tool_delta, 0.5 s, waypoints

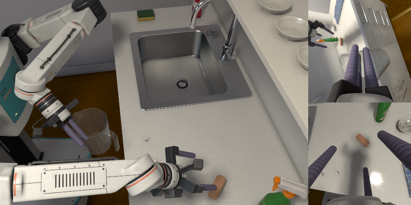R 119 784 323, 64 73 26, 69 -39 -60, 116. L -241 794 453, 61 64 -47, -71 70 3, 15. Camera 1861, 0 79 61, 100 0 0

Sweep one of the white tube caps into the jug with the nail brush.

R510532573485465486500 L483591578495509508486
